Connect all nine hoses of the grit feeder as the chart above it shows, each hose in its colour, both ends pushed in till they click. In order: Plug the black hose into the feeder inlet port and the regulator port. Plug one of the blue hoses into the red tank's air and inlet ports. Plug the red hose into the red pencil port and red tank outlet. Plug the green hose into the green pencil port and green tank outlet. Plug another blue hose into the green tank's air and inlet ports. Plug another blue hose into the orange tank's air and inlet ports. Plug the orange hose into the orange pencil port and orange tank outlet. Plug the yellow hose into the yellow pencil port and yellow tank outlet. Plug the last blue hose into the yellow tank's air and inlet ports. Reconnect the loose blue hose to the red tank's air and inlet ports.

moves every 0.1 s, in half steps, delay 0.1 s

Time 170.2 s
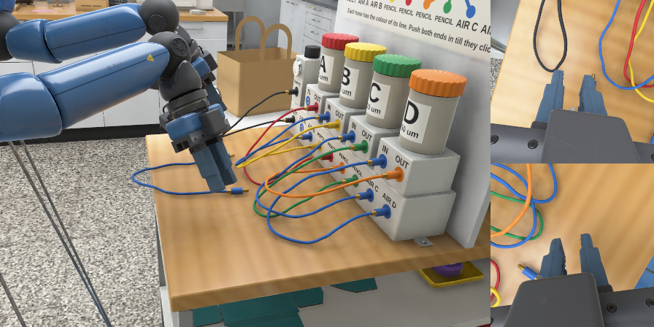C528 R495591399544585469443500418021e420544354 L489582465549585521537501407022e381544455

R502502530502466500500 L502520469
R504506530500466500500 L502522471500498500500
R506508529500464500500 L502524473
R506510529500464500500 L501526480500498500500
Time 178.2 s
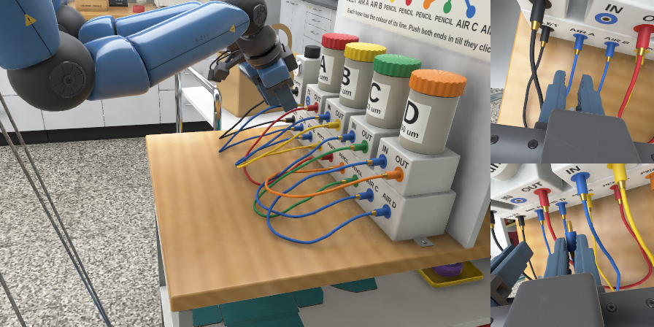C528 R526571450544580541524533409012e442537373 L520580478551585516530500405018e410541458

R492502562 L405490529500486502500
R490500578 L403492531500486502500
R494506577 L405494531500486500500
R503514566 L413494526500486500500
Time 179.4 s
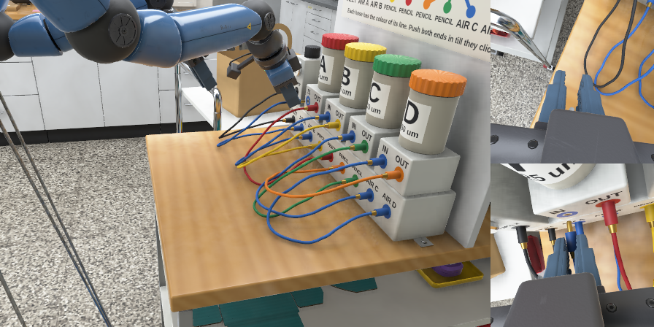C528 R531578475544580541524534409012e453526391 L482574488546585526548500413018e380543452

hold
hold
R510500503
R519500505
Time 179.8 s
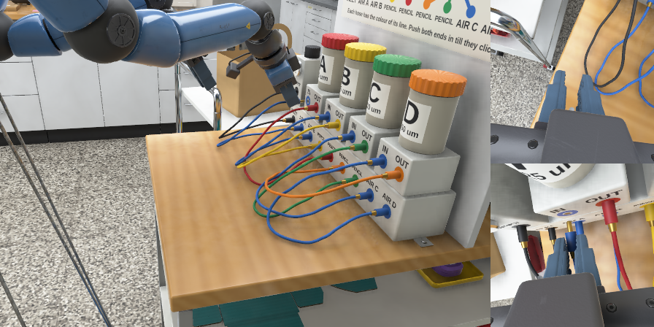C528 R531577475544580541524534409012e452526391 L482574488546585526548500413018e380543452

R523500505
R525498505
R529496506
R533494508
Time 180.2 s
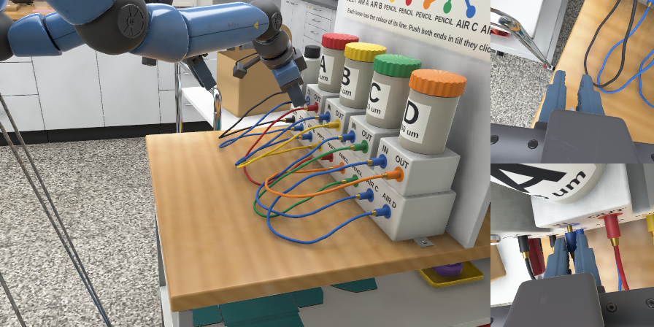C528 R535578476543580541524534409012e456523393 L482574488546585526549500413018e380543452

R533494508
L506504501500500500500
hold
hold
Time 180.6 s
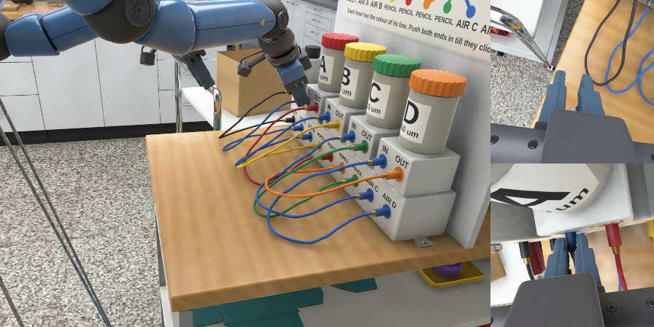C528 R536578477542581541524533409012e458521395 L481574488546585526549500413018e380543452

R512496502 L506502501
R504496501503502494510
R502496500501500496506
hold
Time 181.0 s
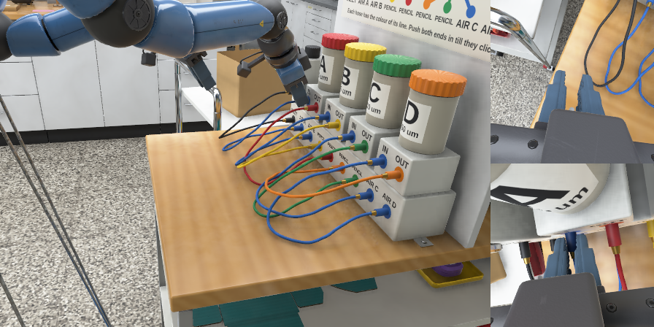C528 R536578477543581541524534409012e457522394 L482574488546585526548500413018e380543452

hold
hold
hold
R498500500 L500500500500500500540
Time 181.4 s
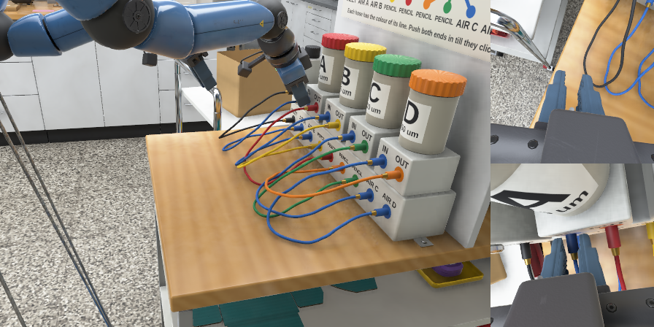C528 R537577476543580541525534409018e457522394 L482574488546585526548500413018e380543452

R483490496498500498500 L498496500500502500540
R466480486494500497500 L496492499500504500540
R448474473490500497500 L494488499500506500540
R436472458487500496540 L492486499500510500540
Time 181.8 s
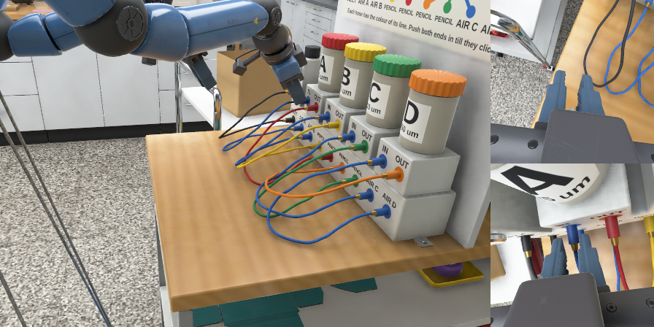C528 R533575475544581540525531408018e454525392 L482574488547585525547500412018e380543452

R426476447485500496540 L490484497500510500531
R423482442485502496540 L490482497500512500500
R423486442485502496540 L490480497500514500500
R423486442483500496500 L490480497500514500500
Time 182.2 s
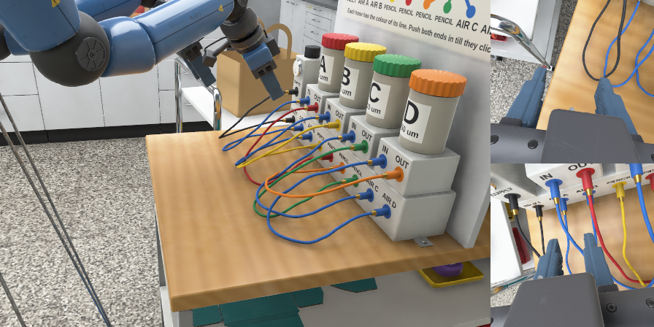C528 R519570466546582532526522406028e442534383 L480571488548585522541500409058e378543451

R423486442483500496500 L490480497500512500500
R426486444484500498500 L492482499502510500500
R428486445486500498500 L492486499500510500500
R432488449485500496500 L494488499500508500500
